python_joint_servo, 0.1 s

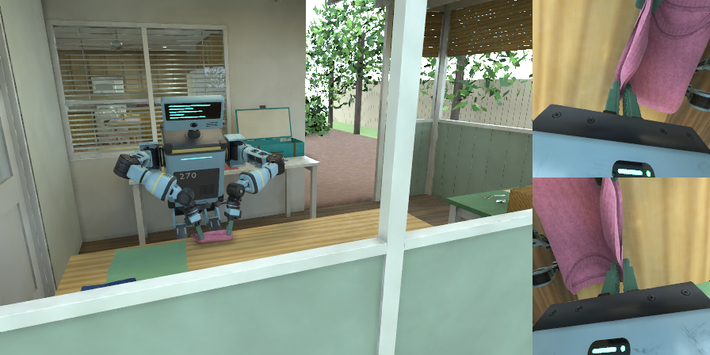R joints 124 22 -120 95 -88 45 159, 538 -56 840, 16 26 -95, 99 2 17, 8. L joints 111 30 -101 95 80 -59 -22, 544 74 843, 17 -26 -95, -98 -1 -18, 7. Torso joints 414. Base. Camera 2095 -261 1547, -91 31 -26, 33 94 -2
right.servo_j([2.167, 0.391, -2.101, 1.652, -1.534, 0.782, 2.771])
right.gripper.move(0.008)
left.servo_j([1.931, 0.516, -1.763, 1.666, 1.399, -1.034, -0.386])
left.gripper.move(0.007)
torso.move(0.414)
base.move(0.000, 0.000, 0.000)

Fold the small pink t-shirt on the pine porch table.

right.servo_j([2.165, 0.391, -2.101, 1.648, -1.531, 0.782, 2.767])
left.servo_j([1.930, 0.515, -1.763, 1.661, 1.401, -1.034, -0.390])
base.move(0.001, 0.000, 0.000)
